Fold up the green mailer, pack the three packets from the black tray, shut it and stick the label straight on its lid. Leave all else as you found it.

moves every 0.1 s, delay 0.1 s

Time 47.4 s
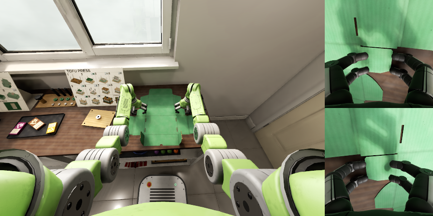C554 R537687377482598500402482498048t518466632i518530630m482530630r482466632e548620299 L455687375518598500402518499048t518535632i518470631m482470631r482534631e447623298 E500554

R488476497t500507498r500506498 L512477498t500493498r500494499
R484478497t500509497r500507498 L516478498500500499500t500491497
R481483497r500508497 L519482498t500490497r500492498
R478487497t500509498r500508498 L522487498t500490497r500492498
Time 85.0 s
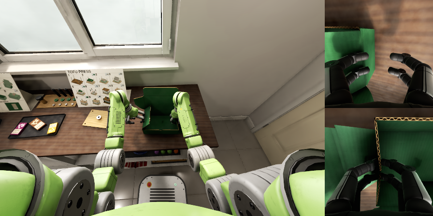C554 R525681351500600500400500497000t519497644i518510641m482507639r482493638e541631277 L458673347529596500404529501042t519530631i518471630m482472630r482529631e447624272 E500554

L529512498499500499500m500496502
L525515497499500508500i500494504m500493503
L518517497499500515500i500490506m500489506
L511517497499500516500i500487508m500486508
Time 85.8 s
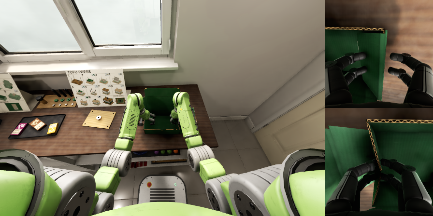C554 R525682351500600500400500498000t519496644i518510641m482506639r482492639e541632277 L471681347511599499401511501049t519530631i518464633m482464633r482529631e453626272 E500554

Li500503500m500503499
Li500504499m500504499
Li500504499m500505499
Li500504499m500504499
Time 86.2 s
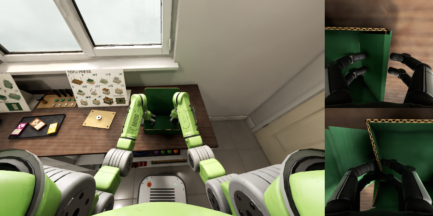C554 R525682351500600500400500498000t519497644i518510641m482506639r482492639e541632276 L471682347508600499400508501047t519530631i518466632m482466632r482529631e454626272 E500554

Re500505502 Lt500496500i500501500m500501500r500498500e501504501
L499502499502500501500t500493500i500499500r500495500
L499505499504500502500t500494500m500499500r500495500
L499506499508500503500r500495500
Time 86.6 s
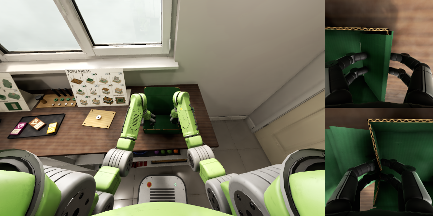C554 R525680351500600500400500498000t519497644i518510641m482506639r482492639e541631277 L471681347507600501400507501041t519525631i518467632m482467632r482527631e454626270 E500554

L498507499511500503500r500495500
L497505499514500502500t500504500r500495500
L497504499516500502500r500495500
L496505499517499502500r500495500
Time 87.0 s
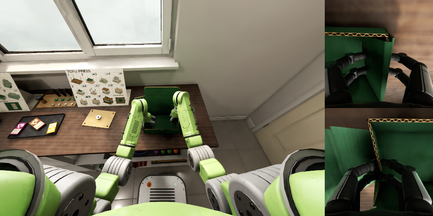C554 R525681351500600500400500498000t519497644i518510641m482506639r482492639e541631277 L470683348503599515400503502042t519524631i518466632m482467632r482522631e453630263 E500554

L496505499517499502500r500495500
L497504499516500502500r500495500
L497504499515500501500r500495500
L497503500514500499500r500495500
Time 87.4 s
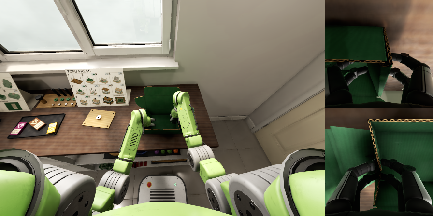C554 R525681351500600500400500498000t519497644i518510641m482506639r482492639e541631277 L468685349500591541400500501046t519527631i518465632m482467632r482516631e450635247 E500554

L497502499512501498500r500495500
L496501499507502497500r500497500
L495500499503502497500t500495498i500511497m500509497r500493495
L496499500501502496500t500489496i500521493m500519493r500485490
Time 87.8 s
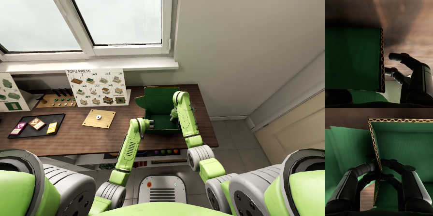C554 R525681351500600500400500498000t519497644i518510641m482506639r482492639e541631277 L467685349503585552400502502046t519527631i518465632m482467632r482512631e449637241 E500554

L497498500500502496500t500484493i500530487m500527488r500479484
L498498499500502498500i500526488m500520491r500482487
Lt500495498i500522489
Lt500500501i500514493m500512495
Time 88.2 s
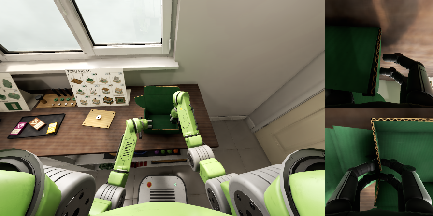C554 R525680351500600500400500498000t519497644i518510641m482506639r482492639e541631277 L466685349509585553400507505017t519512624i518479629m482481628r482508627e449637240 E500554

L501500499500501500500i500508497r500485491
hold
Lt500500499r500485490
hold
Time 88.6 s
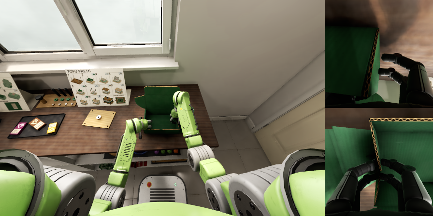C554 R525680351500600500400500498000t519497644i518510641m482506639r482492639e541631277 L466685349509585553400507505011t519512625i518485627m482484627r482506627e449637240 E500554

hold
L501499499500501497500i500509495m500509495r500484489
L500499499500501494500t500499500i500510495m500510495
Re500499500 L500500499500501493500r500483489e501511500
L500499499500501494500r500483488
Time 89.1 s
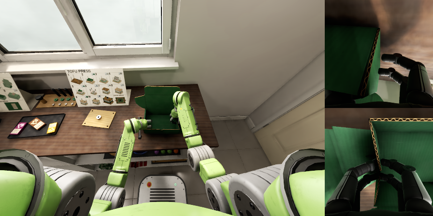C554 R525680351500600500400500498000t519497644i518510641m482506639r482492639e541631277 L466685349515584553401514505010t519511624i518485627m482484627r482506627e449638239 E500554

L501498499500501496500m500511494
hold
L501499499
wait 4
L501501499500499506500t500501501i500507496m500509495r500485490
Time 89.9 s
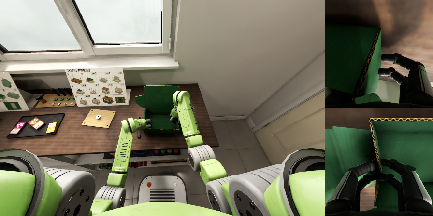C554 R525679351500600500400500498000t519497644i518510641m482506639r482492639e541630277 L466684349518583553402517505009t519511624i518486627m482484628r482506627e449638239 E500554

L501502499500497513500t500504502i500503498m500506497r500488493
L501502499500496515500t500505502i500501499m500503498r500490494
L501503500500496514500t500505502i500499500m500501500r500492495
L501505500500497509500t500504501i500498500m500499500r500493495
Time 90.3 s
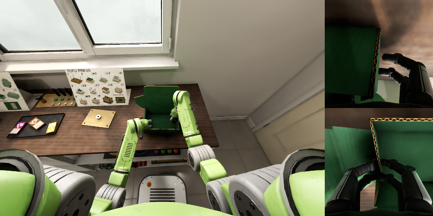C554 R525679351500600500400500498000t519497644i518510641m482506639r482492639e541630277 L466685349501585553400501500014t519515626i518485627m482484627r482506627e449638241 E500554

L501508500500499504500i500498501m500498501r500494497
L501511499i500498501m500498501
L502513499t500501501i500498501m500498501r500496499
L501517499t500492500i500507498m500507498r500487497
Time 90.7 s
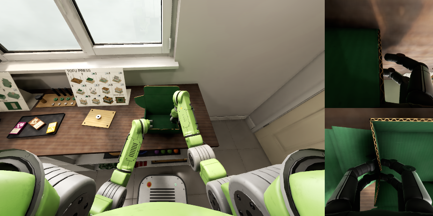C554 R525679352500600500400500498000t519497644i518510641m482506639r482492639e541630277 L466686349495584553400495498020t519518627i518482628m482482628r482506626e449638242 E500554

L501520498
L500524498
L500527499
hold
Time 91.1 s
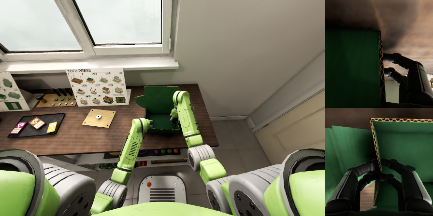C554 R525680352500600500400500498000t519497644i518510641m482506639r482492639e541630279 L466687351496585552400497499009t519511627i518485627m482484628r482505629e449639245 E500554

L499527499
Lm500504498
Lt500501500
hold
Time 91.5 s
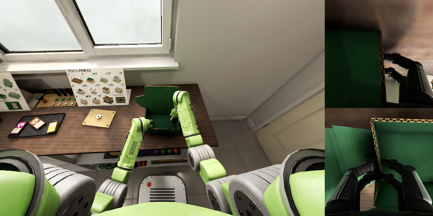C554 R525679352500600500400500498000t519497644i518510641m482506639r482492639e541630279 L466687351497586551400497499009t519511627i518485627m482485627r482506630e449639246 E500554

hold
Rt500497501i500487490m500490492r500511492 L499524499
Rt500485493i500513487m500518490r500484491 L499521499
Rt500476482i500516485m500521488r500481489 L499518499
R500500503t500475482i500519487m500522488r500481488 L499516499i500503498
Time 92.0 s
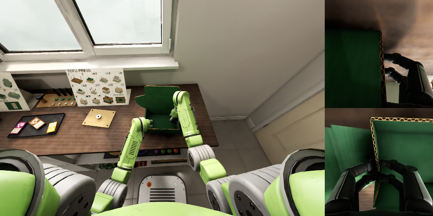C554 R525680352500600500400500498007t519488641i518511633m482511633r482488633e541630278 L466687350497586551400497499010t519511627i518485627m482484627r482505630e449638245 E500554

Rt500487502i500501496m500502496r500500495 L499515499
Rt501496516i500484496m500483495r500518494
Rt501492511i500500505m500500505r500501504
R501497501t502500496i500503505m500502505r500497505
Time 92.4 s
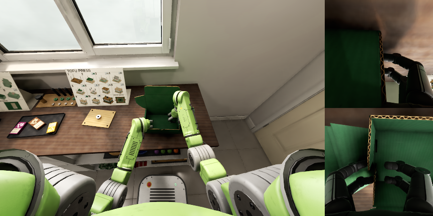C554 R525680352500600500400500498030t518468643i518514625m482514626r482486626e541630278 L466687350496586551400496499010t519511627i518485627m482484628r482505630e449638244 E500554

R501478501t501509488r500492505
R500457501t500512490r500497502
R500447502
R502447501t500504498
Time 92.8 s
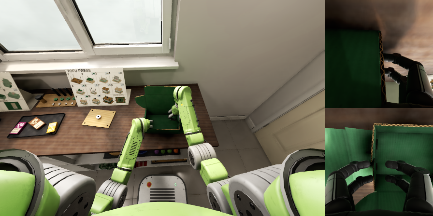C554 R525665352500600501400500498028t519477631i518521630m482521631r482479630e540624280 L466687350496586551400496499010t519511627i518485627m482484628r482505630e449638244 E500554

R511451501499500502500t500502500
R523459499499500504500
R539477497499501507500
R550495496499501510500
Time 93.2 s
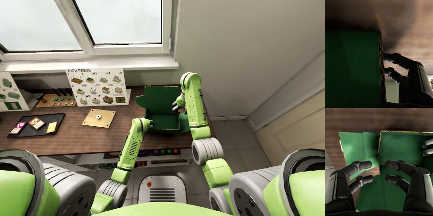C554 R532648351496600501400496498026t519479631i518521630m482521631r482479631e543615281 L466687350496586551400496499010t519511627i518485627m482484628r482505630e450638244 E500554

R555504496499501511500
R555507496499501510500
R548516497499501508500e519487491 Le498504493
R537523498500501506500e515492493
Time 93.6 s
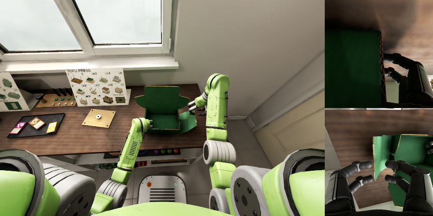C554 R556651348479598499402479499026t519479631i518521630m482521631r482479631e555612277 L466687350496586551400496499010t519511627i518485627m482484628r482505630e449639244 E500554

R520517499e508501496
R507507500500501501500e503504499 Le498501494
hold
hold
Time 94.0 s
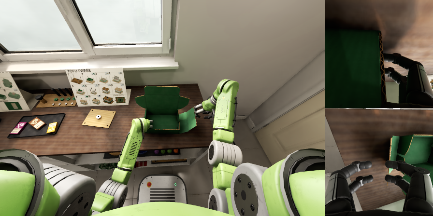C554 R561656348475597500403475501026t519479631i518521630m482521631r482479631e557613276 L466687350496586551400496499010t519511627i518485627m482484628r482505630e449640244 E500554

hold
R500501502
hold
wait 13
R505515499t500495500i500505500m500505500r500495500
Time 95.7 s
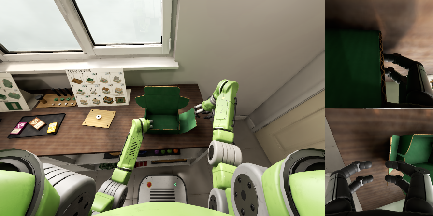C554 R561656348475597500403475501026t519479631i518521630m482521631r482479631e557613276 L466687350496586551400496499010t519511627i518485627m482484628r482505630e449639244 E500554

R510530497500501500500t500491500i500509500m500509500r500491500
R511537497m500508500r500492500
R510536498500502500500t500496500
R504537498i500503501
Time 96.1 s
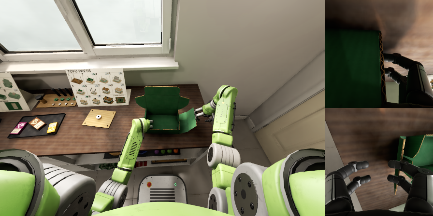C554 R565665347475597500403475502040t519471631i518527630m482528631r482472631e558618275 L466687350496586551400496499010t519511627i518485627m482484628r482505630e449639244 E500554

R496536499i500503501
R483522500i500504502
R473506501
R467500500
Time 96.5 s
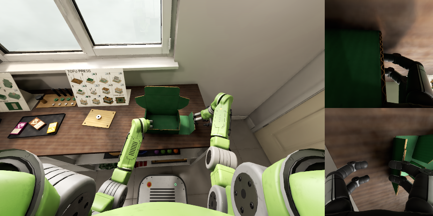C554 R564677347474597501403474503043t519470631i518529629m482530631r482470631e557624274 L466687350497586551400496499010t519511627i518485627m482484628r482505630e449639244 E500554

R465493501i500500502
R464489502i500499501
R464490502
R464493502i500499500
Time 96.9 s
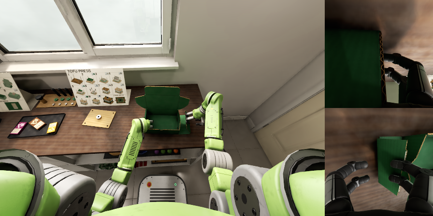C554 R550674346475597501403475503045t519470631i518531632m482530631r482470631e553624272 L466687350497586551400496499010t519511627i518485627m482484628r482505630e449639244 E500554

R464495502500500502500i500499500
R467500502500500508500e495501499 Le498504493
R470504502500500513500
R471508502
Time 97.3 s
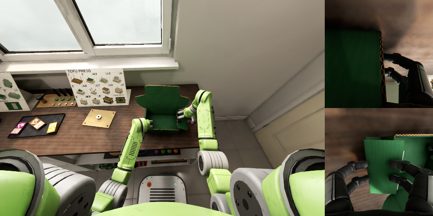C554 R535672347471596501404471503043t519470631i518529631m482530631r482470630e549625271 L466687350497586551400497499010t519511627i518484627m482484628r482505630e449640244 E500554

R469517500499499502500i500500499
R473525500498499494500r500498504
R482530500497499488500t500495507r500494507
R491531500498500488500t500490510r500489511
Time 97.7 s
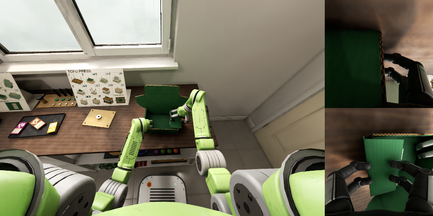C554 R524670349470595503405470503035t518478622i518530631m482530631r482479623e546625274 L466687351497586551400497499010t519511627i518485627m482484628r482505630e449640246 E500554

R497531499498499490500t500486512r500484513
R498533499497499491500t500485513r500482514
R499535499497499492500t500482513r500479514
R502532499497499497500t499481514r500478513 Lr500488493
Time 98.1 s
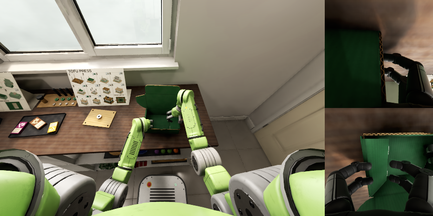C554 R521672350492600503400492504036t518477624i518530630m482530631r482478625e542624276 L467687352496586551400496499011t519511627i518484627m482483628r482504630e450640247 E500554

R501503505499500500500t499483514i500499500m500498500r500481513 L501503504499500500500
Rt499485513 Li500505498
R506508504
Rt500493505i500499500r500489503
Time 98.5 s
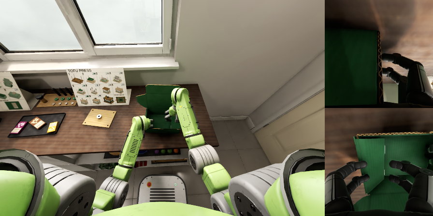C554 R520670349497600503400497504046t518468633i518529630m482529631r482469635e541622275 L467687351497587549400497499012t519511627i518482628m482481628r482502630e451639247 E500554

Rt500493504r500489502
Rt500497501i500497499m500498499r500493502
Rt500508495i500488495m500488495r500510497 L499503499
Rt500515492i500480490m500480490r500521491
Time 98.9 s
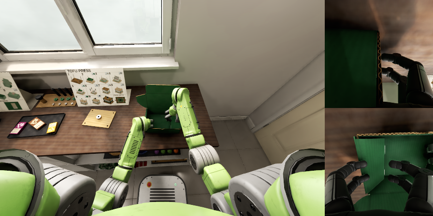C554 R520670349496600503400496504042t518469633i518527630m482527630r482470635e541622274 L467687351497587550400497499012t519511627i518482628m482482628r482502630e450639245 E500554

R514506496500500507500t500514493i500484493m500484493r500518490
R526498494499499513500t500504499i500497500m500497500r500507494
R535497493499499517500t500496503i500508505m500508505r500495500
R537501493499499519500t500490505i500515507m500515507r500486505
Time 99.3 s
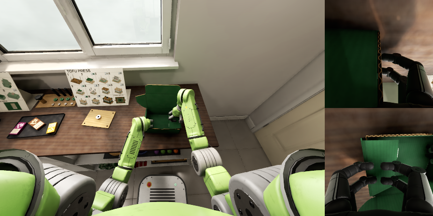C554 R525671347488599502401488503012t518483625i518511623m482511623r482488625e544623272 L467687350497587550400497499012t519511627i518483628m482482628r482503630e450639244 E500554

R525511495500500519500t500488504i500516505m500516505r500484505
R509514498500500513500t500492503i500511503
R500509499m500508501
R498497499500500497500m500503500r500496501 L499500500500500500500
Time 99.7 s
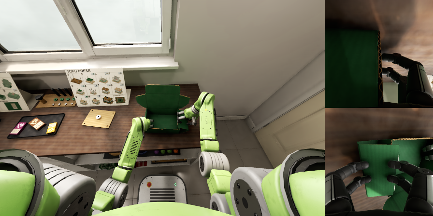C554 R535673346464593501407464503041t518471630i518527630m482527630r482473630e550626269 L466687350496587550400497499012t519511627i518483628m482482628r482503630e449639245 E500554

Rr500496501
Rt501500500r500498500
L500500498
Rt500501499r500501500
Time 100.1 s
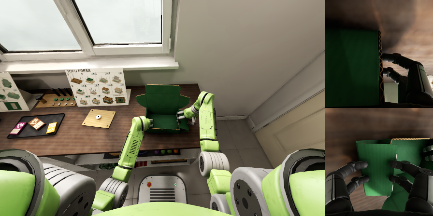C554 R535672345466594501406466503044t518470632i518529630m482530630r482469630e550625269 L467687350497587549400497498012t519511627i518483628m482482628r482503630e450639244 E500554

R500500499
R498501499500500501500
R494504500500500505500
R487506501501501506500
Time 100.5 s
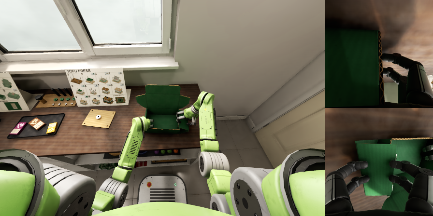C554 R534672346465594501406465503043t518470631i518529630m482530630r482470630e550626269 L467687350496587550400497498012t519511627i518483628m482482628r482503630e449639244 E500554

R474505500500501501500
R466507499499500494500
R471513498499499488500r500500502
R480519497499499486500t500501504r500499504
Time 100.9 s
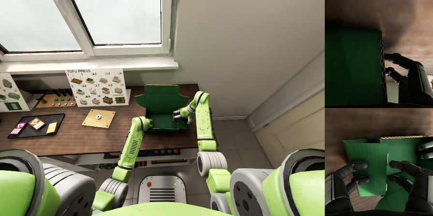C554 R527672348466594502406466503043t518470628i518529630m482530630r482470628e547626271 L466687351496587550400497498010t519511627i518485628m482484628r482505631e449640245 E500554

R486522497498500488500 Lm500504498
R489523497498500491500 Lr500486491
R490525496498500492500t500502506r500500506
R491526496498499494500t500502507r500500507
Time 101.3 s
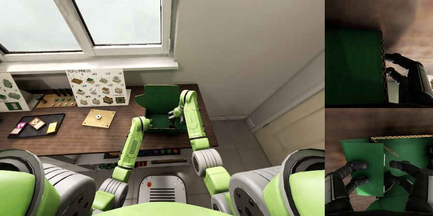C554 R524673349490599503401489504044t518469627i518529630m482530630r482470627e542625273 L466687351496586550400497498009t519511627i518486627m482485628r482506632e449640246 E500554

R492525496t500502508r500500508
Li500503499
R500499499t500500498
Rr500501500
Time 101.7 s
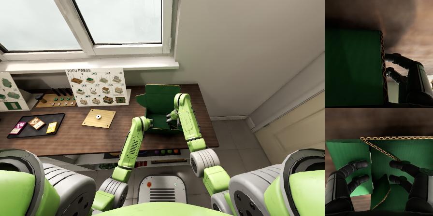C554 R522680346494600500400494503043t518471634i518529630m482530630r482469634e542626271 L467687350497587550400497498010t519511627i518485627m482484628r482505631e450639244 E500554

Rt500499497r500501499
R500499499500500500500r500501497
R501499499
R501499498i500501500r500500497
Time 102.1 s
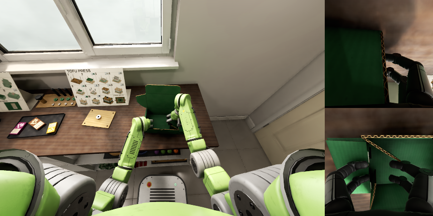C554 R522679346493600501400493503043t518470631i518529630m482530630r482471633e542626271 L467687350497587550400497498010t519511627i518485627m482483628r482504631e450639244 E500554

Lr500488492
Rr500499499
hold
hold
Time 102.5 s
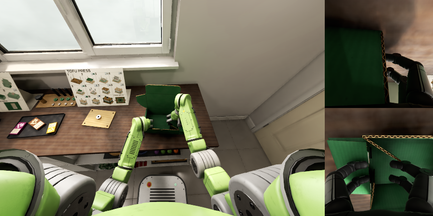C554 R522679346493600501400493503044t518470631i518530631m482530630r482470630e542626271 L467687350497587550400497499010t519511627i518485627m482483628r482504631e450639244 E500554

Ri500500501
hold
R500500499501500500500t500505500i500496500m500496500r500504500
R501503499503500499500t500506500i500495500
R501506499505500498500i500494500m500495501r500505501
R502507499509501497500t500498500i500495500m500495501r500505501
R502505499513500497500i500494499m500495500r500505500
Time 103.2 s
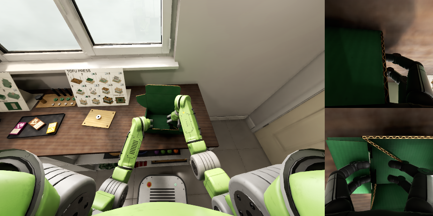C554 R523681346495600504400495503035t518475631i518526631m482527630r482474630e542628269 L467687350497587550400497499010t519511627i518485627m482483628r482504631e450639244 E500554

R503505498516500497500i500494500m500495500r500505500
R504505498517501497500i500494500m500495500r500505500
R504505499517501497500i500495500m500495500r500505500
R503504499517500498500i500494500m500495500r500505500
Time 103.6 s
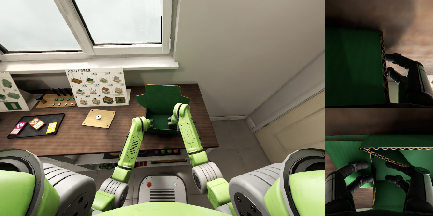C554 R524683347500596528400499503031t518472630i518520631m482520631r482480631e545634254 L467687350497587550400497499010t519511627i518485627m482483628r482504631e450639245 E500554

R503504499516500499500i500495500m500495500r500505500
R504504499514500500500i500495500m500495500r500505500
R504503499512499501500i500494500m500495500r500505500
R503501499509498502500i500495500m500495500r500505500
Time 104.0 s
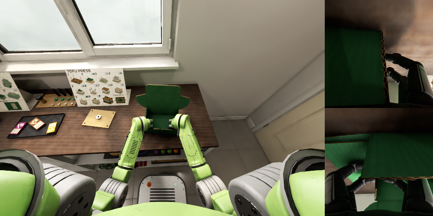C554 R525684347502589546400500504026t518472630i518515631m482515631r482485631e547636245 L467687350497587550400497498010t519511627i518485627m482483628r482504631e450639245 E500554

R504500499505498503500i500494500m500495500r500505500
R505500499502498504500t500497502i500494500m500495500r500506500
R504499499501498504500t500494503i500494500m500495500r500506500
R502499499501498503500m500495500r500505500
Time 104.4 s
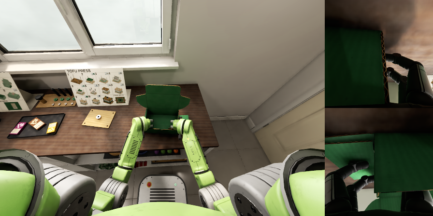C554 R527684347496585553400495501020t518472631i518507631m482509631r482492631e549637240 L467687350497587550400497498010t519511627i518485627m482483628r482504631e450639245 E500554

Rt500501500i500494495m500493495r500506495
Rt500508497i500489491m500487490r500513490
Rt500512496i500486489m500484488r500516487
Rm500484488r500517487
